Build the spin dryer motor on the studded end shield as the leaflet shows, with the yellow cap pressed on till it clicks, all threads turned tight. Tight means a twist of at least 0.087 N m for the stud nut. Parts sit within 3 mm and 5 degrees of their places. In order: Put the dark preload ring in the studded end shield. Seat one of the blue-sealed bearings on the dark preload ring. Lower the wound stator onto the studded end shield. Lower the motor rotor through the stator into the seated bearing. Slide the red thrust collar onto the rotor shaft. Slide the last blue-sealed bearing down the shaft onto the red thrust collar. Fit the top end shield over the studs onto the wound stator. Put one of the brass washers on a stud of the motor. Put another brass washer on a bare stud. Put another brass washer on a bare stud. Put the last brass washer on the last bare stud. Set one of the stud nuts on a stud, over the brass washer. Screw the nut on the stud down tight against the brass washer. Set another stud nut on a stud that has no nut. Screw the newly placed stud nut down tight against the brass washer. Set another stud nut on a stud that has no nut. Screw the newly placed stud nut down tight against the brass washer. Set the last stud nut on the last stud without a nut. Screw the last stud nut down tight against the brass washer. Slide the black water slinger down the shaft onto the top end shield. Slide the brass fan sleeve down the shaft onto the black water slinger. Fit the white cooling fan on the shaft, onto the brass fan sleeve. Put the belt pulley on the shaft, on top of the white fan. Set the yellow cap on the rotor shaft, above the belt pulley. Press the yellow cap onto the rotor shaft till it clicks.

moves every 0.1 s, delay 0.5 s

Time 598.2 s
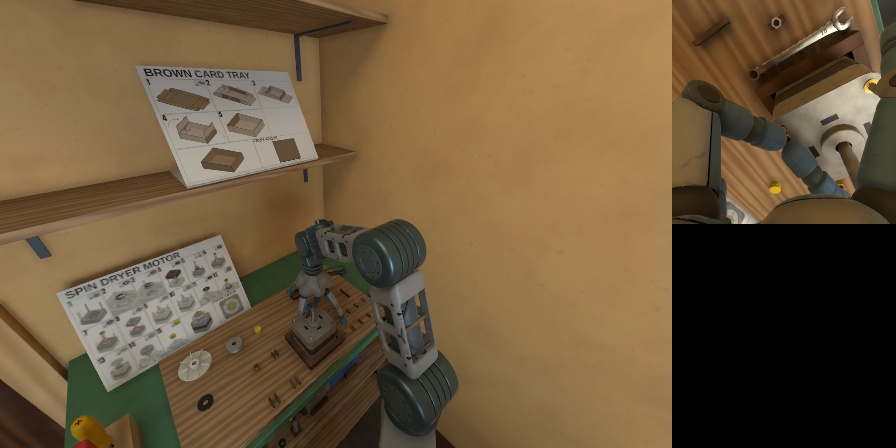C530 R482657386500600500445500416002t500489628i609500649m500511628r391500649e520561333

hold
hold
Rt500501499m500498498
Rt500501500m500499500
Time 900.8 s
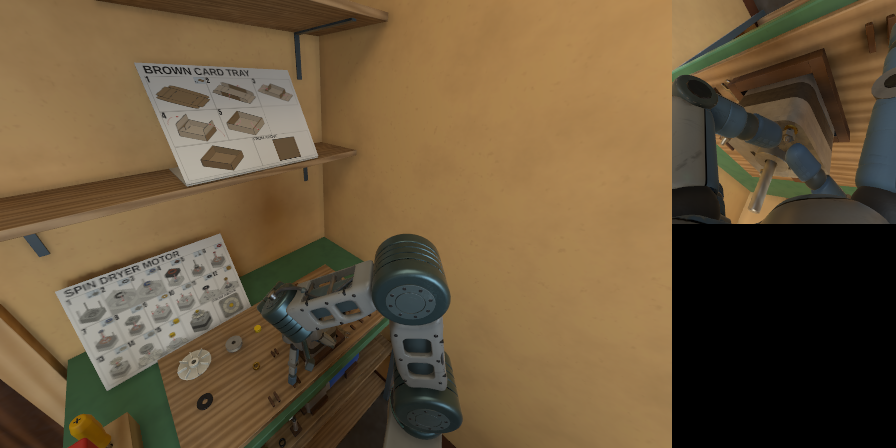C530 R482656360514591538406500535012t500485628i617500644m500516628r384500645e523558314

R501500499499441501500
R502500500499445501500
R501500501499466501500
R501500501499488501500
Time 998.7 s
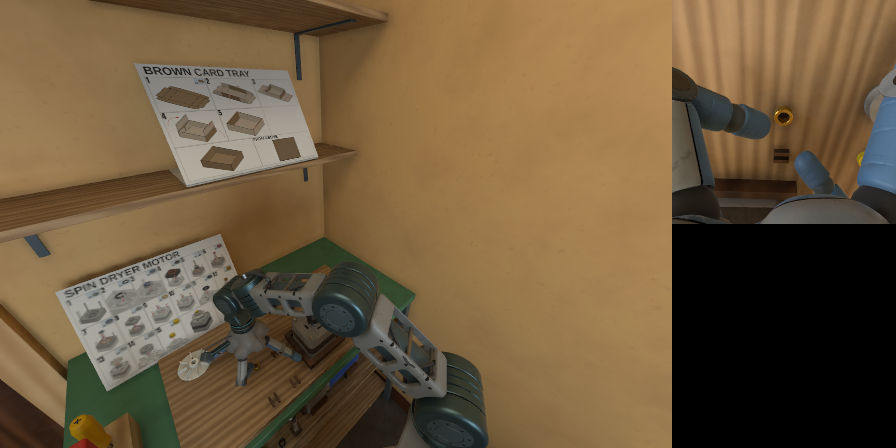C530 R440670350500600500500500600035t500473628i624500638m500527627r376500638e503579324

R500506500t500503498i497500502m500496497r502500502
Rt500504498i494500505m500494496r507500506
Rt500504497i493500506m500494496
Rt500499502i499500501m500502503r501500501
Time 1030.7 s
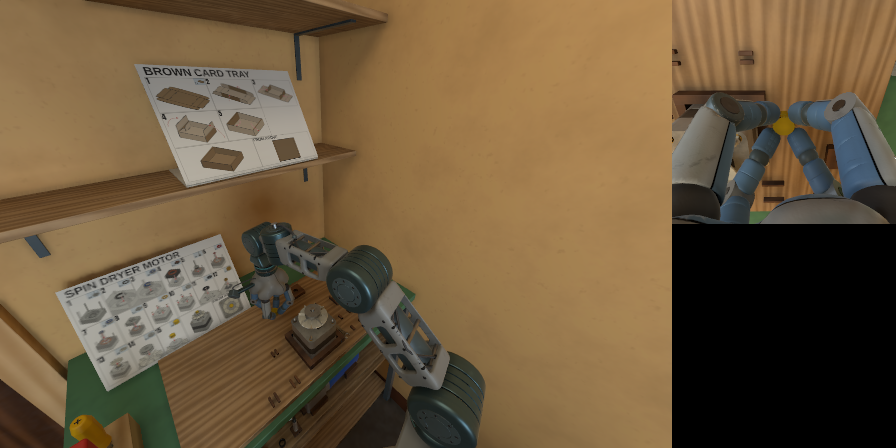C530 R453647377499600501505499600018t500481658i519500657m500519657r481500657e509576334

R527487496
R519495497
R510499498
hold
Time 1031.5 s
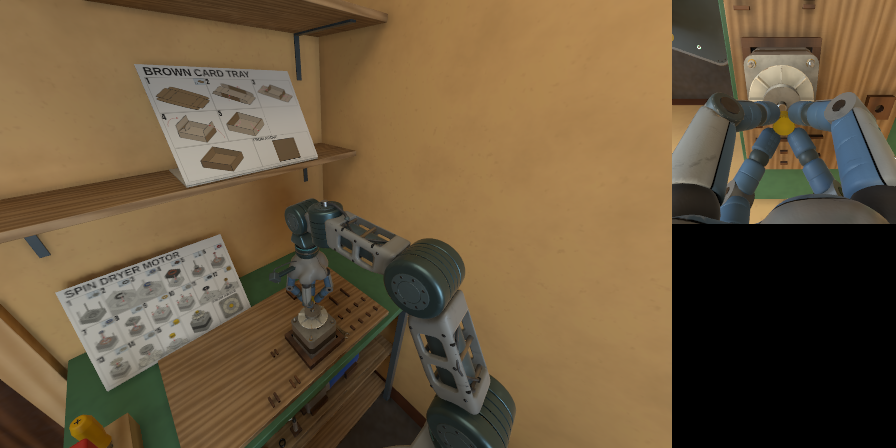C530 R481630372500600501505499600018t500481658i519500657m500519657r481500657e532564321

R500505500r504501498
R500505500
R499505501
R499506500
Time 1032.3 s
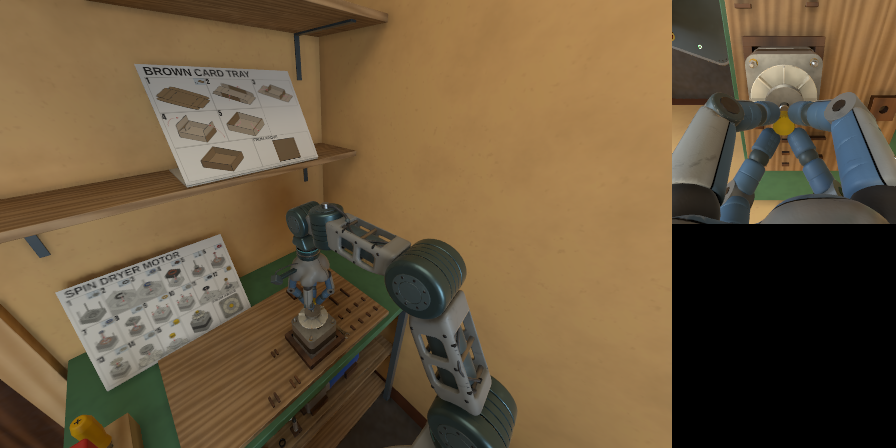C530 R481632372500600500505500600018t500481658i519500657m500519657r481500657e533564321

R500506500
R500506500
R500506500
R500505500
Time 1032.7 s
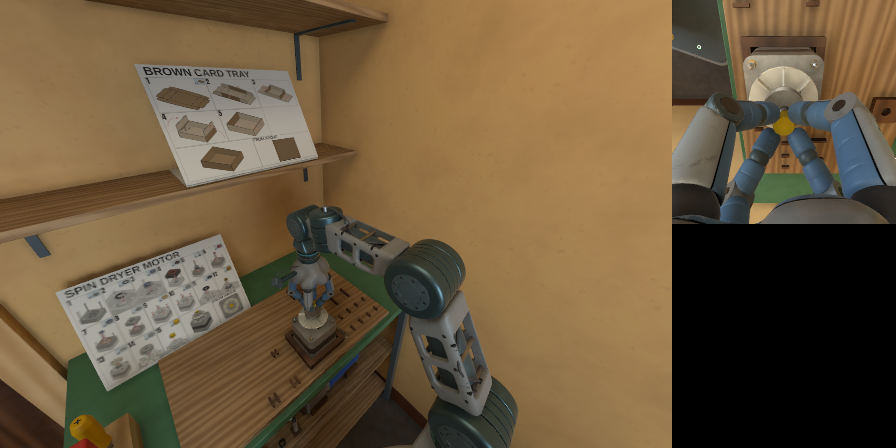C530 R481634372500600500505500600018t500481658i519500657m500519657r481500657e533564321

R500505500
hold
hold
Ri497501499m500497499r503501499
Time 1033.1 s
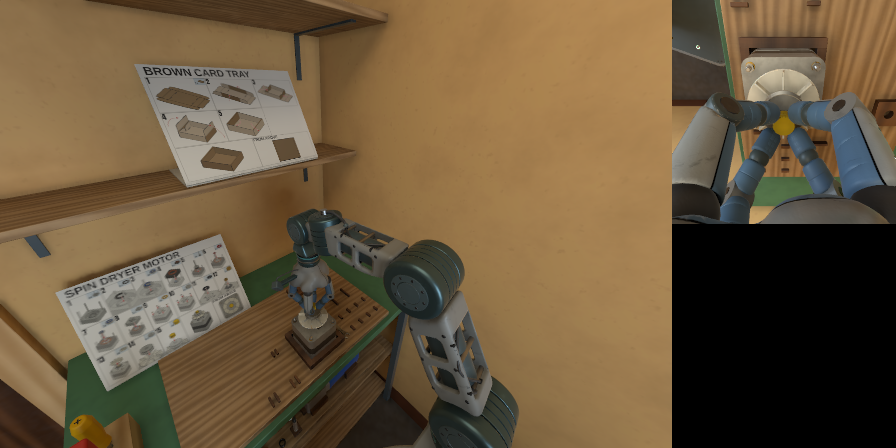C530 R481637372500600500505500600018t500481658i519500657m500519657r481500657e532565321

Rt500501500i499500500m500499500r501500500
Rt500499500i501500500m500501500r499500500
R500499500t500497500i503500500m500503500r497500500
R500491500
R500484500
R500487500t500499500r501500500
R500496500r500500501e500504499
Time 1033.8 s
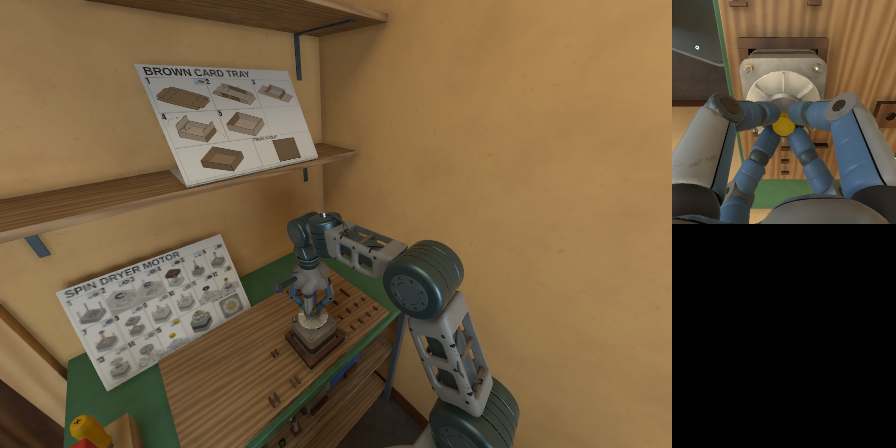C530 R481638372500600500505500600019t500481658i519500658m500519657r481500657e532565322

Re499504500
Rr499500500
R500500500t500505500i495500500m500495500r506500500
hold
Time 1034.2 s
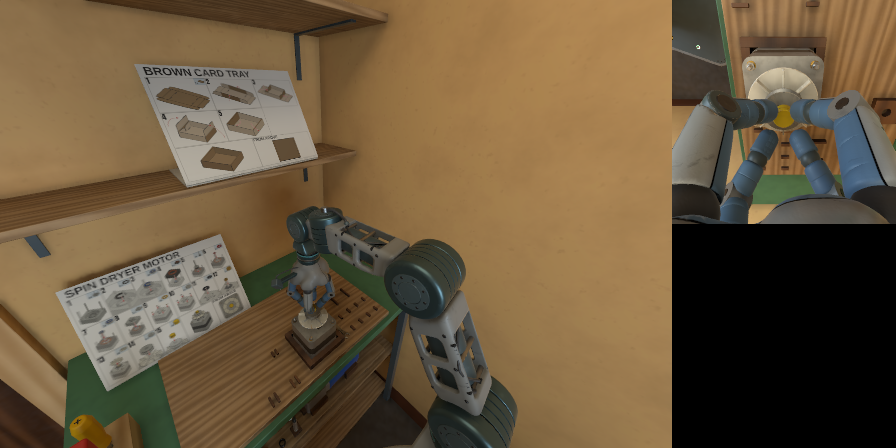C530 R481635372500600500505500600024t500479658i521500657m500522657r478500657e533564321

Rt500505500i495500500
Rt500506500i495500500m500495500r506500500
Rt500505500i495500500m500495500r506500500
Rt500506500i495500500m500495500r506500500
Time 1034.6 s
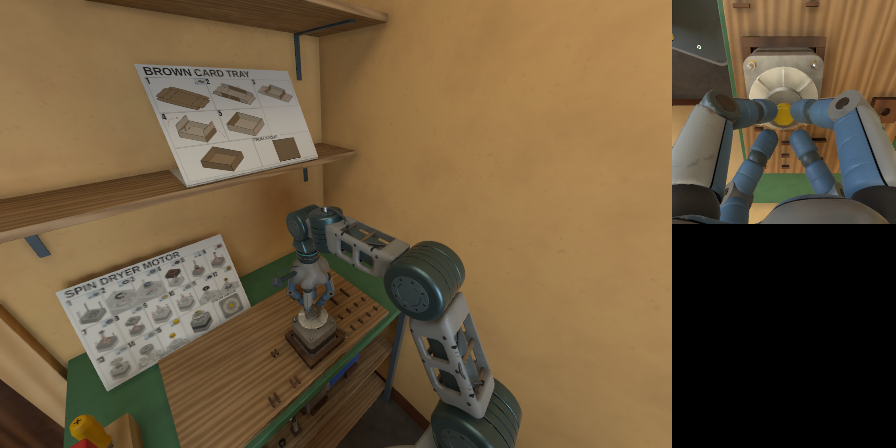C530 R481633372500600500505500600025t500478658i522500657m500522657r478500658e532565321

Rt500506500i495500500m500495500r506500500
Rt500506500i495500500m500495500r506500500
Rt500506499i494500500m500495500r506500499
R500502500i493500499m500494499
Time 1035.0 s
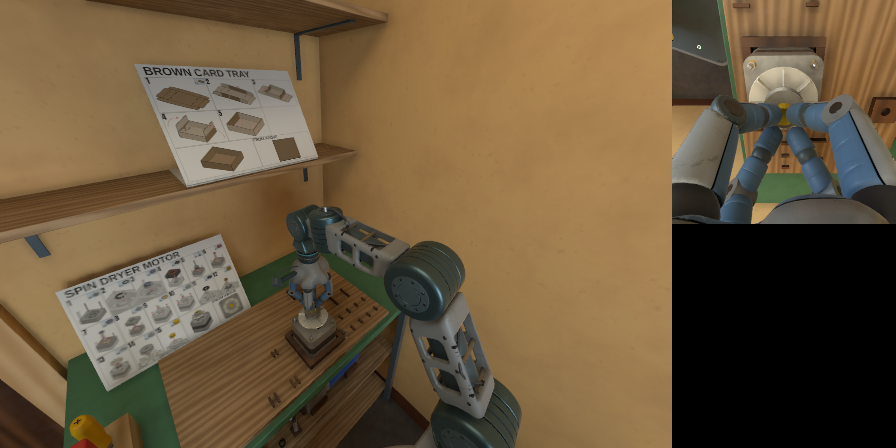C530 R481634372500600500505500600014t500484658i516500658m500517657r484500658e533565321

R500505500t500506497i494500497m500495497r508500496
R500506500t500508496i492500495m500492496r511500495
R500506500
R500506500t500509496i490500495m500491495r512500494
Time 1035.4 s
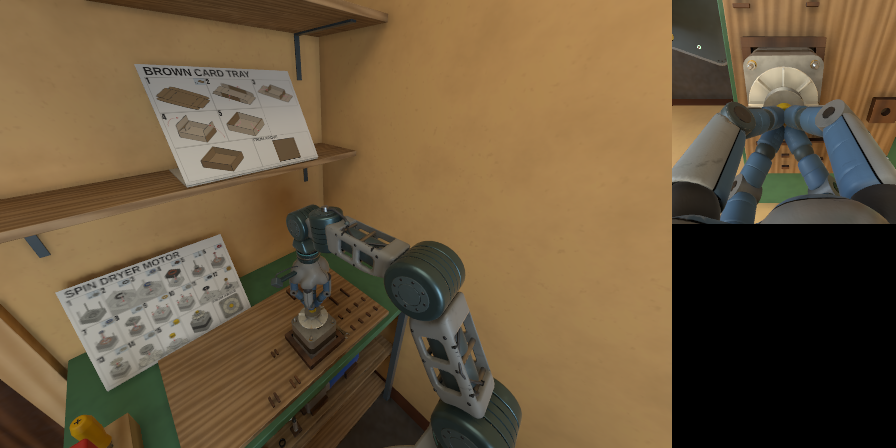C530 R481634372500600500505500600004t500489659i512500658m500513658r489500659e533565321

R500508500t500511495i487500494m500488494r515500493
R500510500
R500512500
R499501501500500500500
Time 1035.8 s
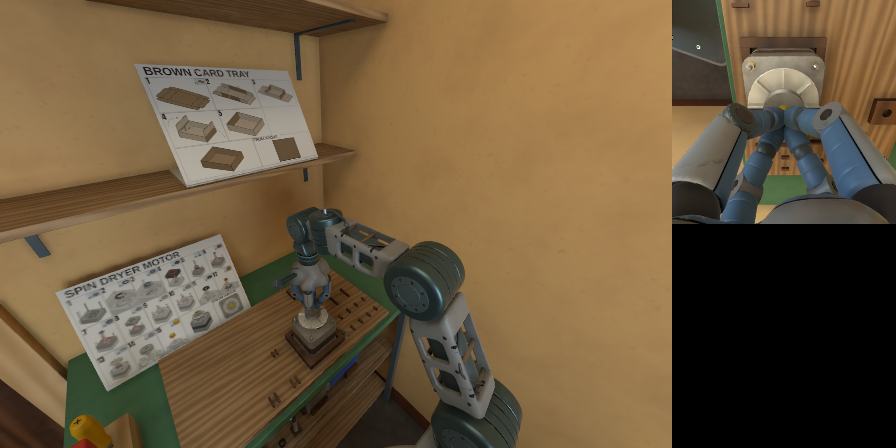C530 R481635372500600500505500600002t500490659i511500659m500511659r490500660e532565321

Rr515500492
R500501501i488500493
hold
hold
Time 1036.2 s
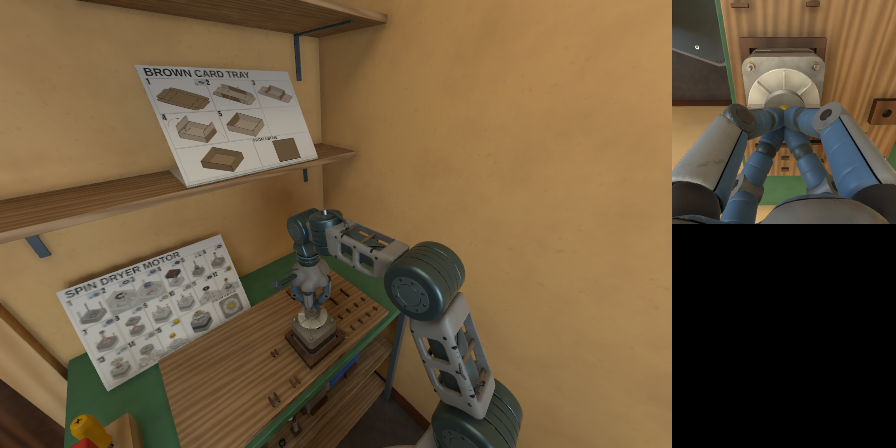C530 R481636372500600501505499600002t500490659i511500659m500511658r490500660e532565322

hold
R500500499499500499500
R500498499t500506495i492500495m500493495r510500494
R500498500t500496498i503500498m500503498r498500497
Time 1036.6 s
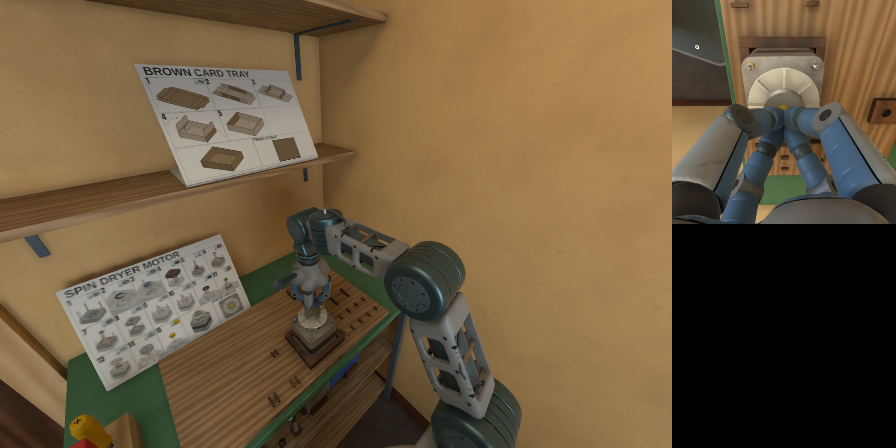C530 R481635372500600501505499600001t500490659i511500659m500511658r490500660e533565321

Rt500487498i512500499m500511499r488500498
Rt500487499i513500499m500512500r487500498
Ri510500500
R500504500r494500500
R500508500
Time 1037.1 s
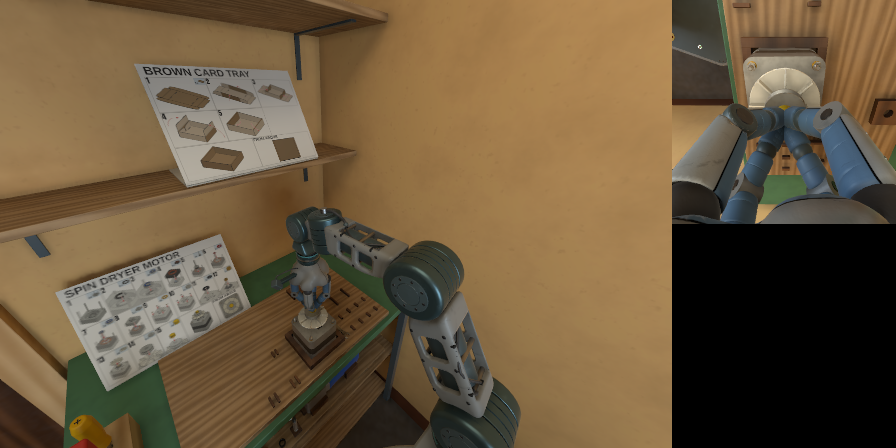C530 R481635372501600500505500600002t500490659i511500658m500511658r490500659e532565321

R500509500
R500508500
hold
hold
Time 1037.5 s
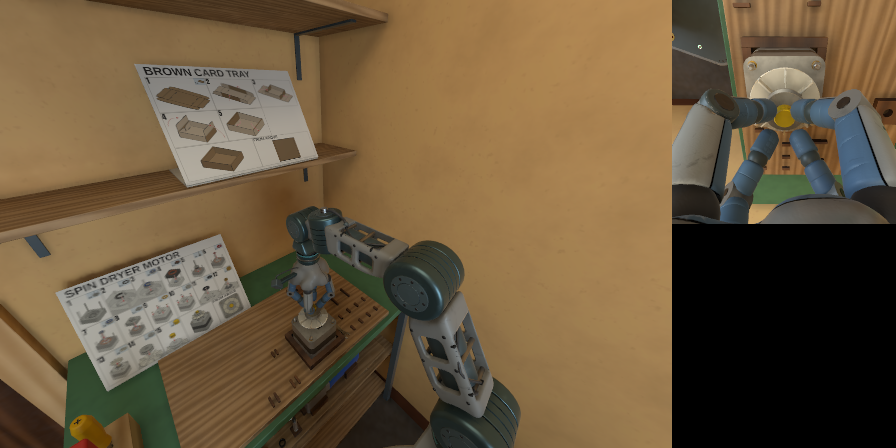C530 R481635372500600500505500600026t500477657i523500657m500522658r478500657e532565321

hold
Rt500505500i495500500m500494500r505500500
hold
Rt500505500r505500500
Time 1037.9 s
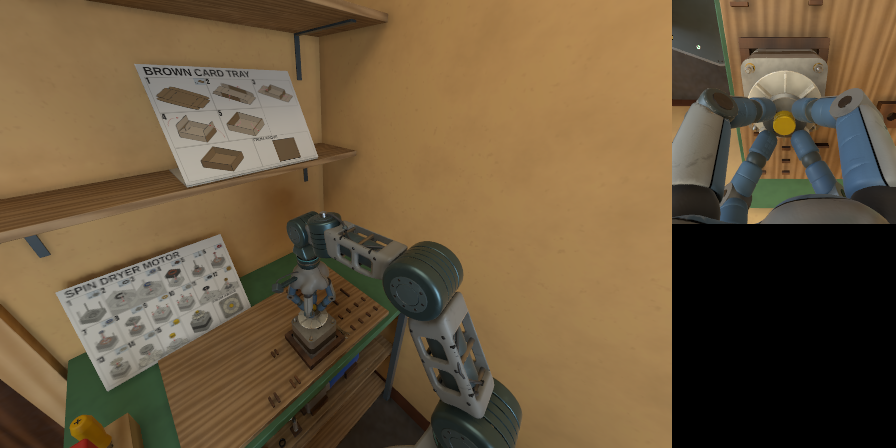C530 R481638372501600500505500600028t500476657i524500657m500524658r477500657e532566321

Rt500505500i495500500m500499500r505500500
Rt500501499i499500499m500497498r502500499
Rt500504498i493500497m500491496r507500497
Rt500507495i488500493m500484492r513500493
Rt500510495i485500492m500483492r515500492
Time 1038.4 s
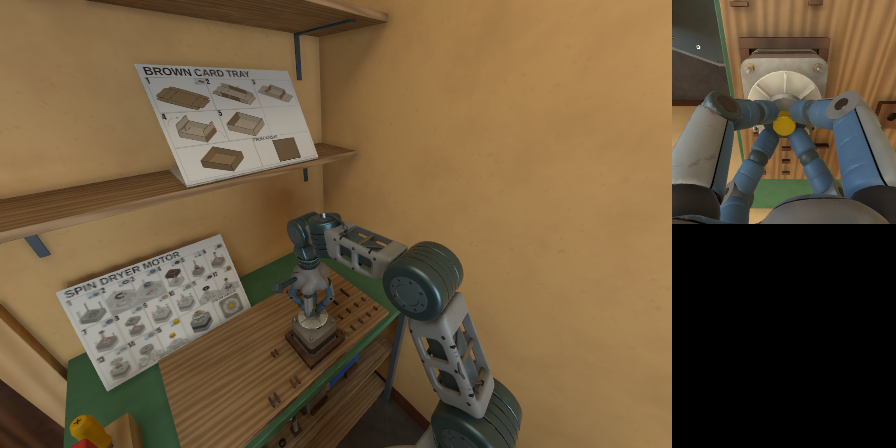C530 R481638372500600500505500600020t500480657i520500657m500520658r480500658e532566321

hold
hold
hold
Rt500508496
hold
R500498500
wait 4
Rt500504498i493500496m500492496r507500496
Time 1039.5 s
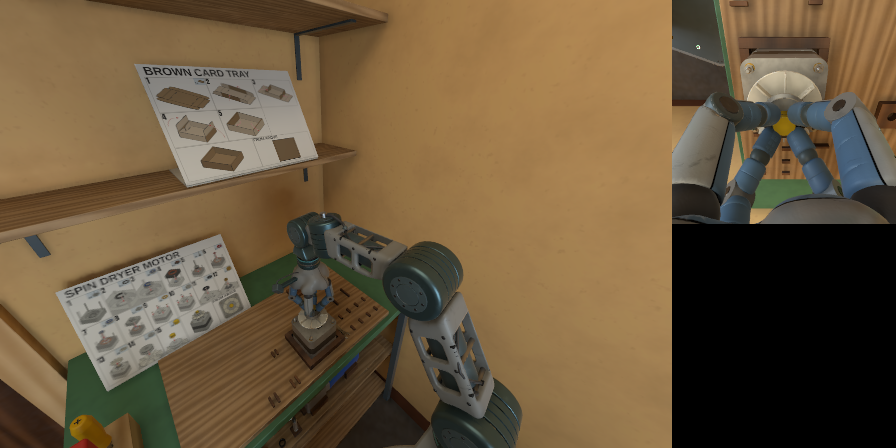C530 R481638372501600500505500600017t500482656i518500657m500518657r482500657e532566321

Rt500501500i501500500m500500499r499500500
Rt500498500i502500500m500502500r498500500
R500497499t500496500i504500500m500504500r496500500
R500488499t500489500i510500500m500511500r489500500
R500479500t500481500i519500500m500520499r481500500
R501469499
R504465496t500490500m500511500
R511471488i505500500
R518482481
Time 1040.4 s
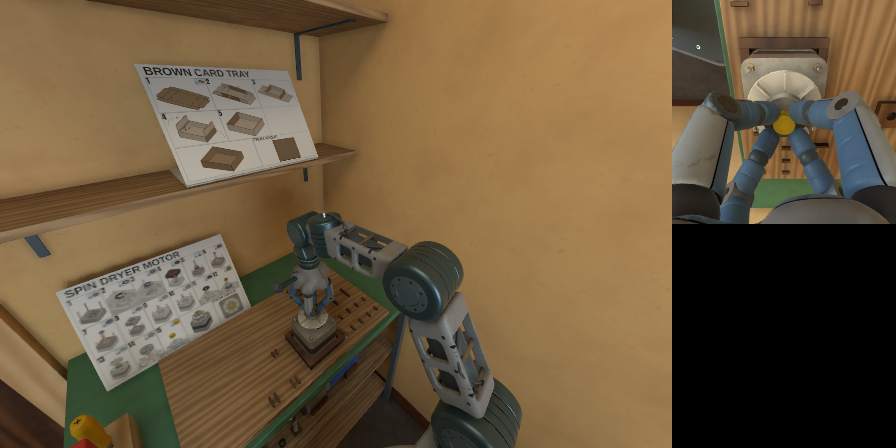C530 R481638372500600500505500600021t500480657i520500657m500521658r480500657e532565321

R519491480
R515496484
R507499491
hold
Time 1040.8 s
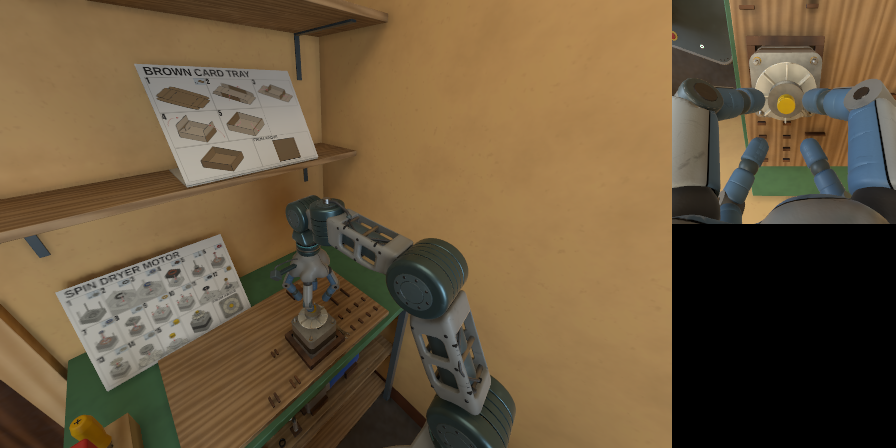C530 R482625371500600500505500600058t500462657i538500657m500539657r462500657e533563320

R500500500
hold
hold
hold
